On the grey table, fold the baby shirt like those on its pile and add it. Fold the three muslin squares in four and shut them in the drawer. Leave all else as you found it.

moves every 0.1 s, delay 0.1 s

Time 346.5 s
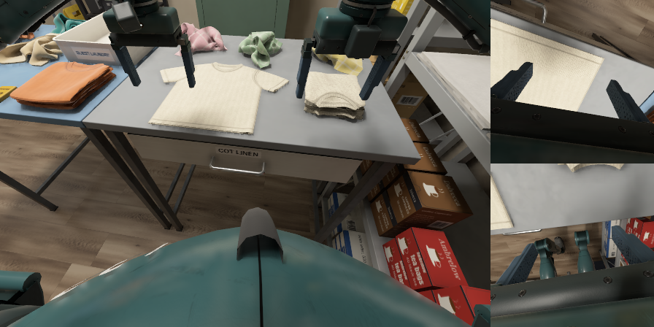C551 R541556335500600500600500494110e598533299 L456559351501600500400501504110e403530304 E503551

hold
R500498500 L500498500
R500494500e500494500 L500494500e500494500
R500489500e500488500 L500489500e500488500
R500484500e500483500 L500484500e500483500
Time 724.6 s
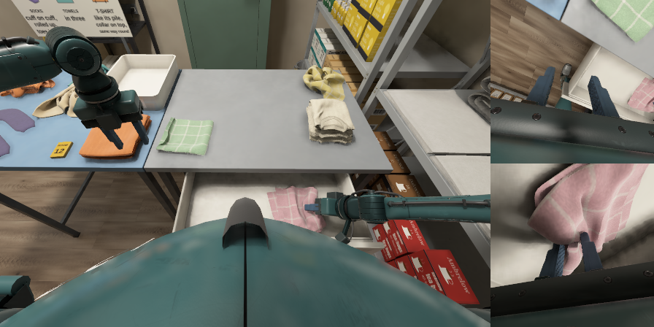C553 R556658323460583539409461490025e622558274 L430594336500600500596500527050e379534280 E500553

R506488499
R504486499500500498500
R501485499500501496500
R498485500500501493500
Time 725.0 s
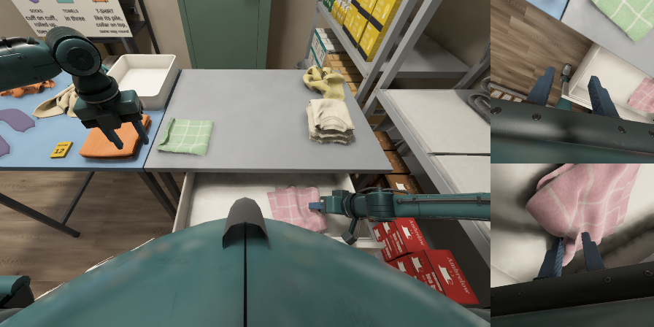C553 R558652323463584539408463491028e624553273 L430594336500600500596500527050e379534280 E500553

R497484500500502490500
R496483500499502489505
R496486499499502490500
R497490499500501493500
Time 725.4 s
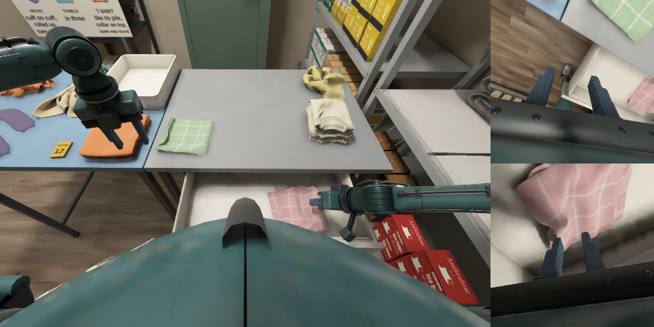C553 R557646323475588540403475493033e623550277 L430594336500600500596500527050e379534280 E500553

R499495500500501497497
hold
hold
hold
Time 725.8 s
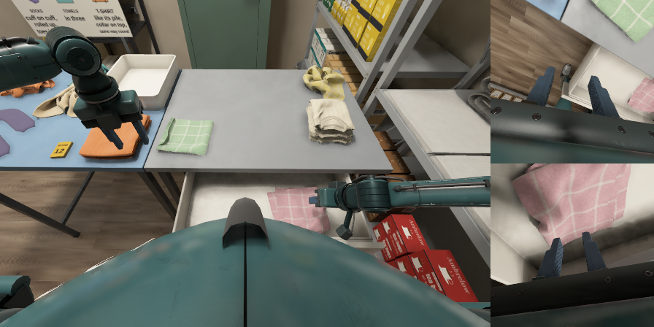C553 R556644322479589540402480495030e623550277 L430594336500600500596500527050e379534280 E500553

hold
R494504503502501497500
R487507506503501495504
R482510509503501493500
R480511510504502491503
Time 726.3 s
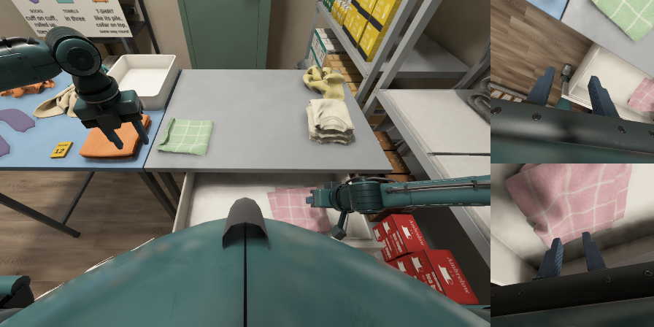C553 R553646324484589543401485495034e618554283 L430594336500600500596500527050e379534280 E500553

R478511511505503491500
R478512511505502492500
R482512509503502494500
R485512508502501496500
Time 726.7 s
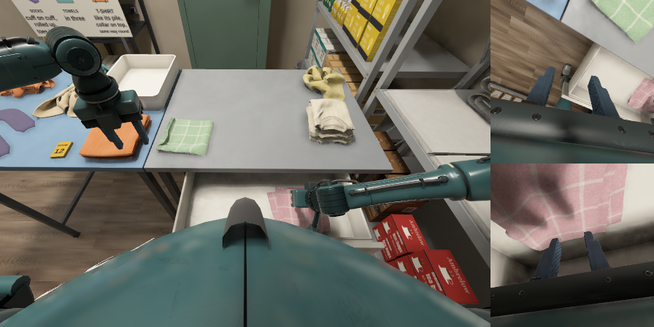C553 R543652329498587549400498498035e605562293 L430594336500600500596500527050e379534280 E500553

R490513508
R493514506501500499505
R495512505
R496511503
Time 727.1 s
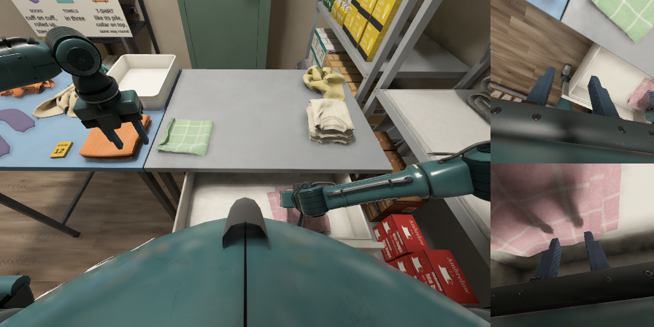C553 R539657332500587550400500499040e599566296 L430594336500600500596500527050e379534280 E500553

R498509502500500501497
R500506502
R501504502500500500500
R500504500
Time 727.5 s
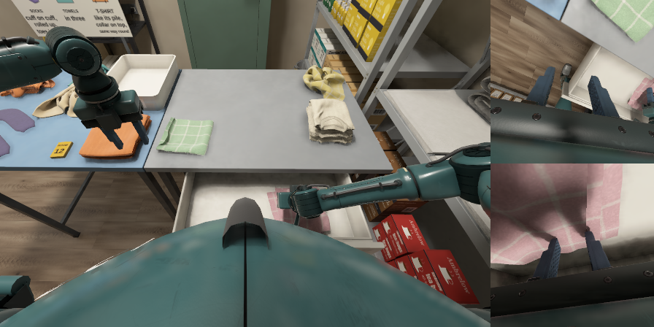C553 R539661333499586550400500499037e598568296 L430594336500600500596500527050e379534280 E500553

Re497499503
hold
hold
hold
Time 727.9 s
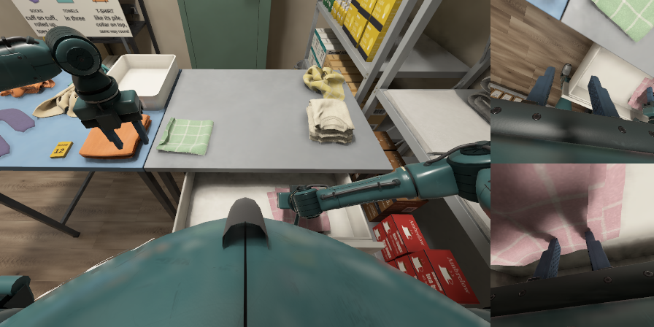C553 R539661333499586550400500499037e598567296 L430593336500600500596500527050e379534280 E500553

R501502500499500500497
R501503500499500500493
R502503500
R503503500500500500495
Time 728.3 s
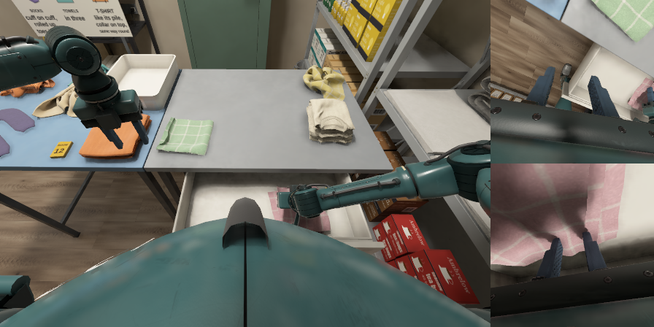C553 R539661333499587550400500499027e598567296 L430593336500600500596500527050e379534280 E500553

R504503500
R505503499500500499494
R505503499
R504503499499500499494
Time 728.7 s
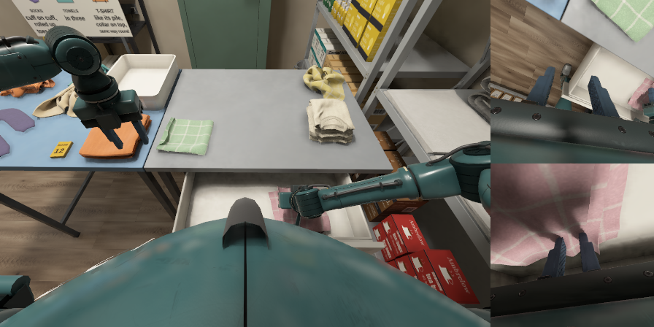C553 R539661333499586551400500498021e599567296 L430593336500600500596500527050e379534280 E500553

R505503499
R505503500499501500494
R505503500
R505503500500500499495
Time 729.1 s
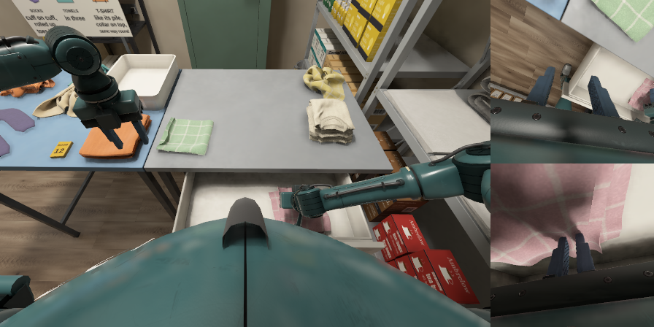C553 R541661333499587550400499499012e599567296 L430593336500600500596500527050e379534280 E500553

R505503499500500499500
R504504499
R504504499
R505504499
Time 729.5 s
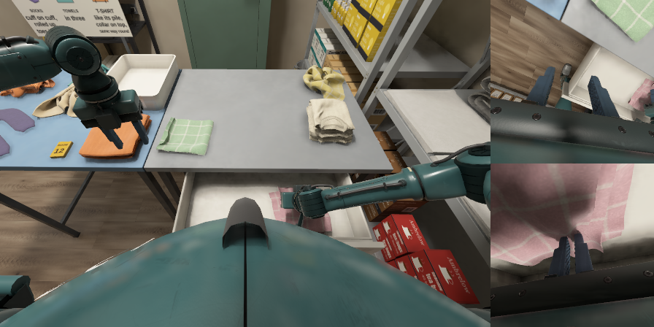C553 R542661333499586551400500499009e600567295 L430593336500600500596500527050e379534280 E500553

hold
hold
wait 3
R503501500
R502498499
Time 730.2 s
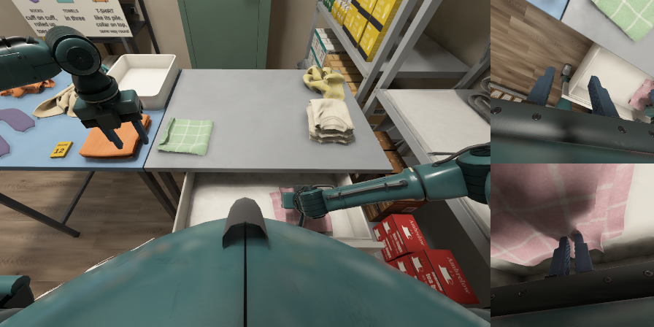C553 R542660333499586550400500499009e600566295 L430593336500600500596500527050e379534280 E500553

R501495500
R500492500
R499490500
R499491500500500500495
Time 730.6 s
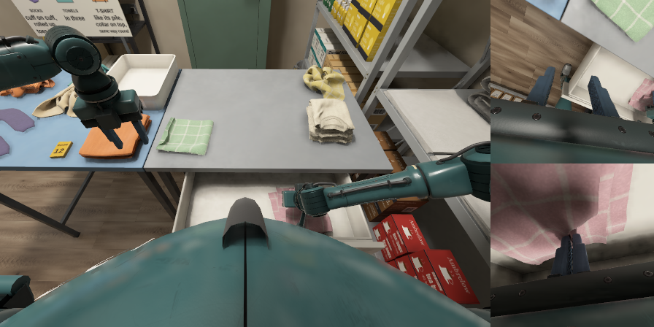C553 R542657333500587550400500499004e601565295 L430593336500600500596500527050e379534280 E500553

R499492501
R499494500
R499497500
hold
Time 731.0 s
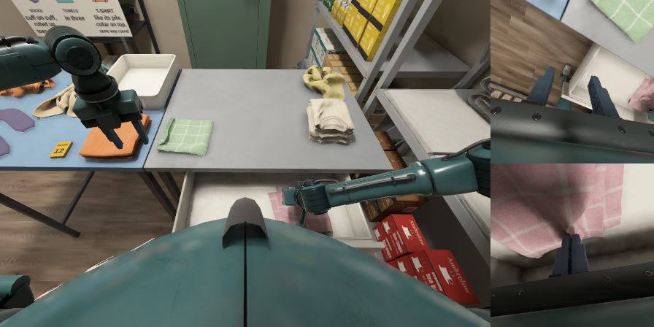C553 R542655333499587550400500499002e602563295 L430593336500600500596500527050e379534280 E500553

hold
R500500500
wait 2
R498500500500500501500
R496501500
R495501500500499502500
R494501500500499502500
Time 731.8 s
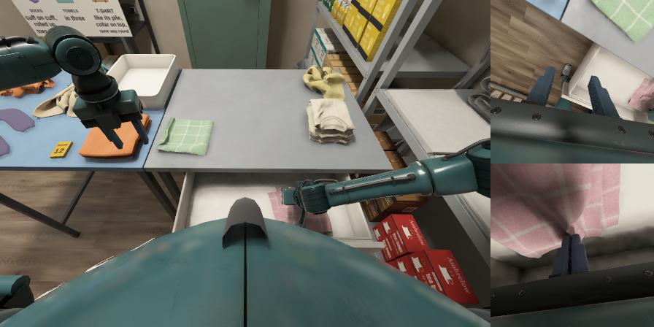C553 R540655333498586550400498498002e601564295 L430593336500600500596500527050e379534280 E500553

R494501500500499503500
R493501500
R494501501500500502500
R493502501500500503500
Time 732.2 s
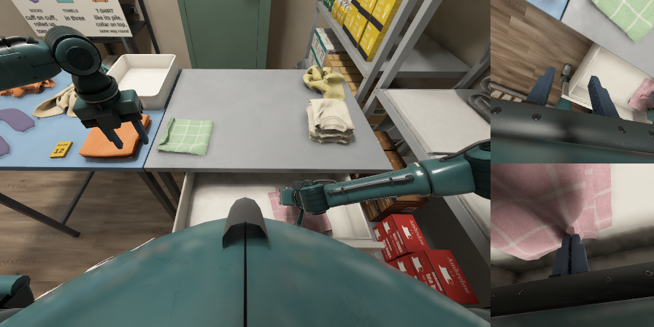C553 R538655333495586550400495497002e601565296 L430593336500600500596500527050e379534280 E500553

R494503500500499503500
R495504500500499502500
R495506500
R495507500500500502500
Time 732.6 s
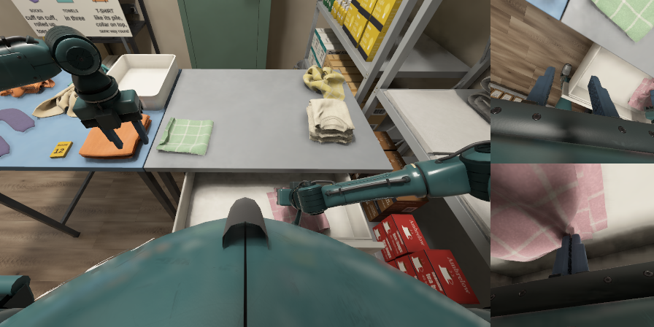C553 R535657333491586550400492497002e600566296 L430593336500600500596500527050e379534280 E500553

R495506499
R496504500500499501500
R498502500
hold
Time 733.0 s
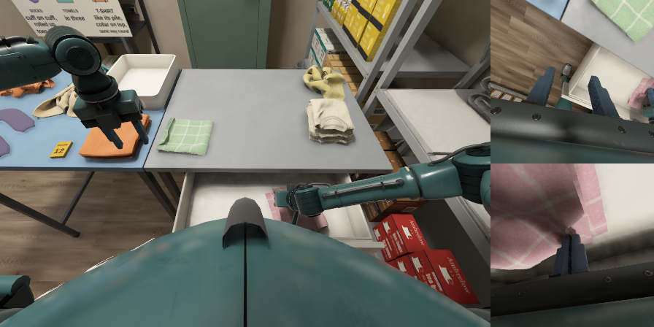C553 R533659333490586550401490496002e599568295 L430593336500600500596500527050e379534280 E500553

hold
R500501500
hold
R499500500500500500514
R499501500500501500507
R497501500500501499510
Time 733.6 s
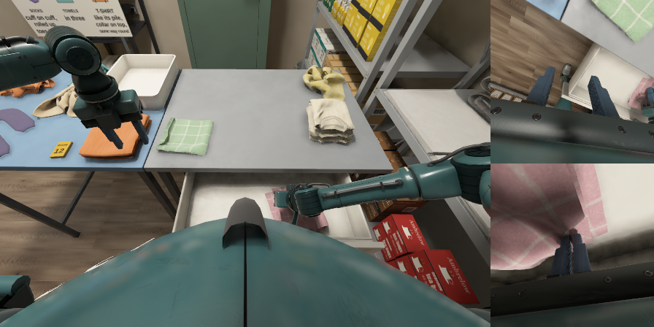C553 R533659333490586550401490496011e599568296 L430593336500600500596500527050e379534280 E500553

R496501500500500498500
R496500500500500498513
R496501500500501498500
R495501500500501498507
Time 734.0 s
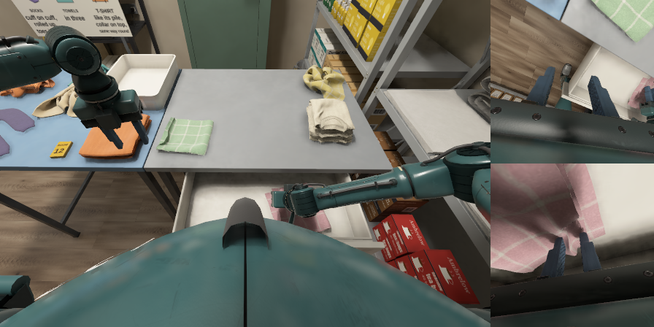C553 R531660333493586550400493497022e596569297 L430593336500600500596500527050e379534280 E500553

R496501500
R496500500500500499503
R496498499
R497495498500500499503
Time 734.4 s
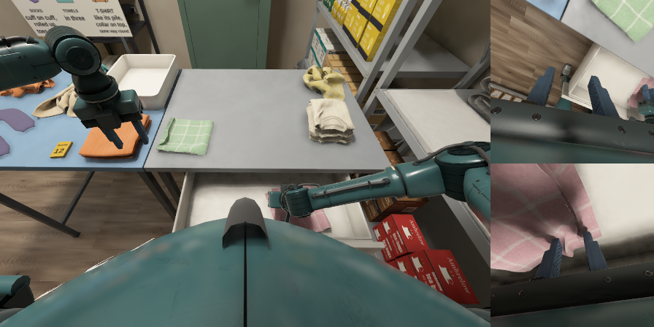C553 R530660333494586550400495497032e594569298 L430593336500600500596500527050e379534280 E500553

R498491496
R499488495
R501485495
R503482495499500500500
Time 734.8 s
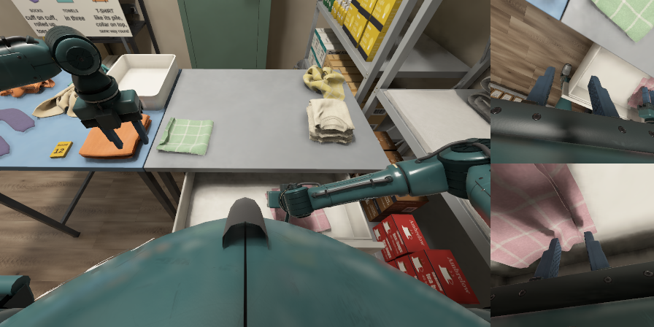C553 R529654331495587550400495497035e595567298 L430593336500600500596500527050e379534280 E500553

R506477494498500500500
R509473493497500499505
R511469493496500498500
R511468493496500498500
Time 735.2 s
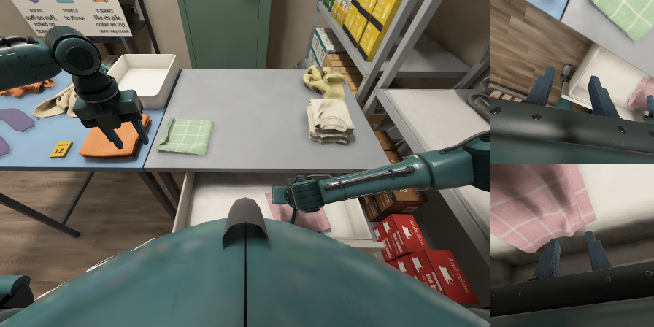C553 R533643328496588546400496498040e601559297 L430593336500600500596500527050e379534280 E500553

R512467493496500498500e513473498
R513467493495501498500
R513469494495501498500
R511472494496500499500
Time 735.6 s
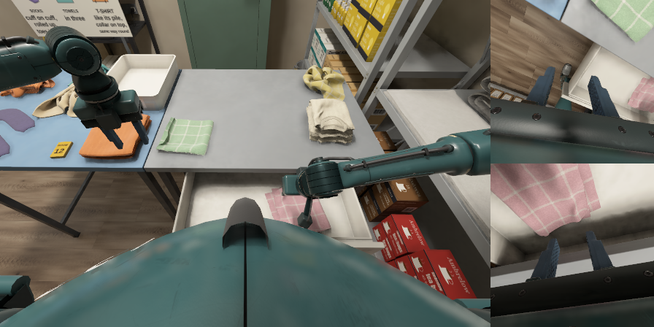C553 R538629325498591541400499499040e607548296 L430594336500600500596500527050e379534280 E500553

R509477495497500499500
R507482496498500499500
R504490498
hold
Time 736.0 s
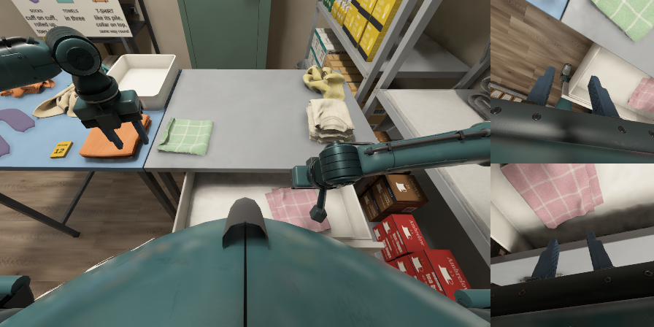C553 R541621323499593538400500498040e611543293 L430594336500600500596500527050e379534280 E500553

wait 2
R500500500
R499497503 L503502504501501500503
R498491509499501500500 L507504510502502501500
R498486515 L512507516503503502494
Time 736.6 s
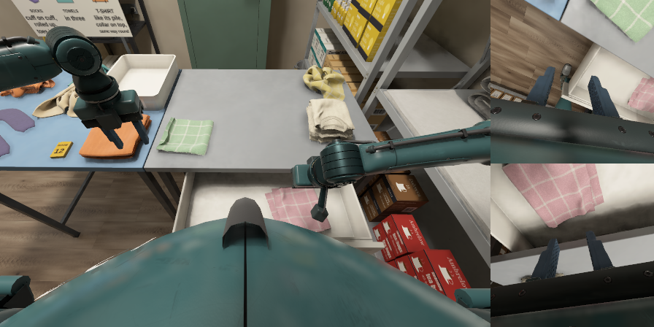C553 R541620324499593538400500499040e610542294 L430594337500600501597500526053e380534282 E500553

R497483519499501500500 L515509521504504502500
R497482521 L517510524505505502496
R496480523499501501500 L518510526505505502500
R496481523498501501500 L520511528506506503500
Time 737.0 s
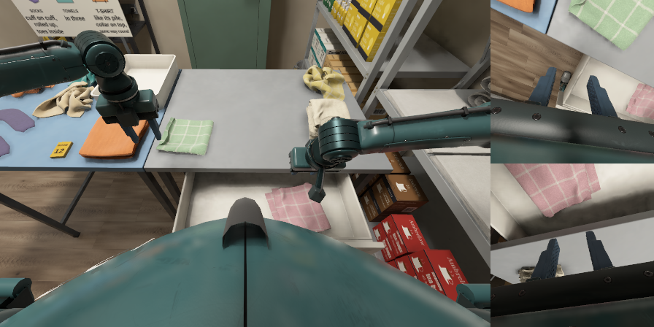C553 R540613333500593536400500500040e609538295 L437598346497600507598501520047e387535290 E500553

R496482523498501501500 L521512529506506503500
R498484522498502500500 L521512529506506503500
R499485522499502500500 L520513528506506503503
R498487523498502501500 L520513528506506502496
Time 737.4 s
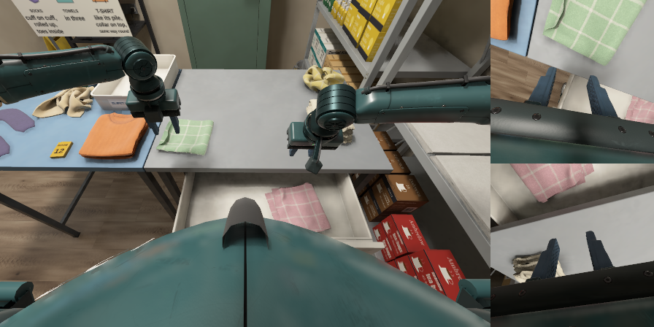C553 R538605343500594533400499503040e606534298 L447604360493598516599505510050e397538299 E500553

R499487524498502501500 L519514527506505502500
R500488524498502501500e491492506 L517514524505505502493
R501488524497503501500 L515514521505505502500
R501488524497503501500 L513514517504504502500
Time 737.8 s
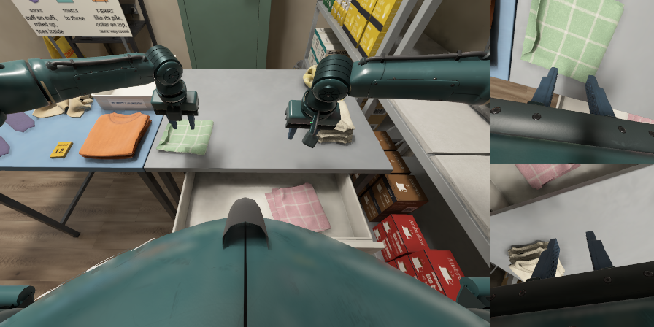C553 R538599354499596529400497507040e602531300 L454610371491597524600508503042e407542305 E500553

R501488525497503501500 L512516516503503502500
R501490524497503500500 L511518515503503502500
R501491522497503500500 L510520513502503502500
R501492520497503501500 L510519512502503502500e520508507
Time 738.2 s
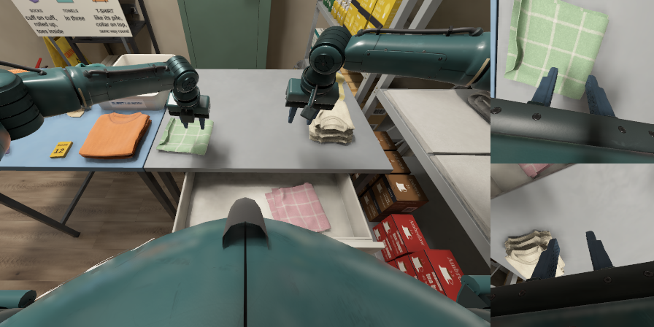C553 R539594364500597524401497511040e596531304 L459617377490595528599511499042e415546308 E500553

R502492518498503501500 L509519511502503502500
R501493516498503501500 L508517510502503502500
R500494513 L506515507501502502500
R501496510499501500500 L505509505501501501500
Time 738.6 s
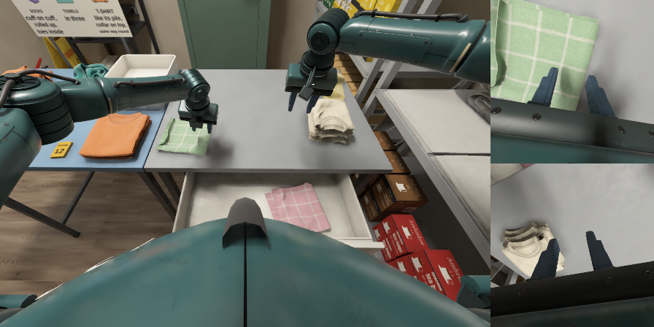C553 R539592370499598521401496515040e592531306 L462625381488595530599514495042e423550310 E500553

L502504502
R500499501
hold
hold
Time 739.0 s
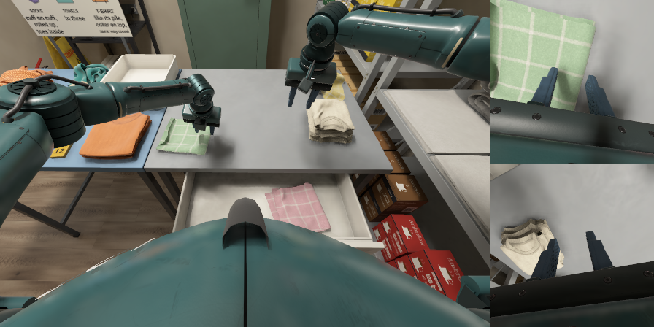C553 R539591372500598521401496516040e591531307 L463626382488594531599515495042e424551310 E500553

L501502501500500500503
L501505500500500500497
L501508500
L501508500500500500492
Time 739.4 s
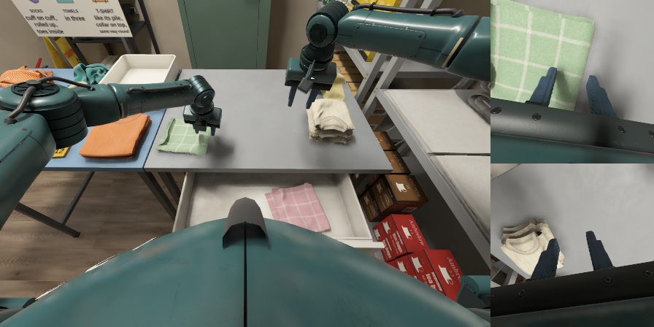C553 R539591372500598521401496516040e591531307 L463628382488594531599515495039e424552310 E500553

L501509500
L501509500
L501508500
L501505500
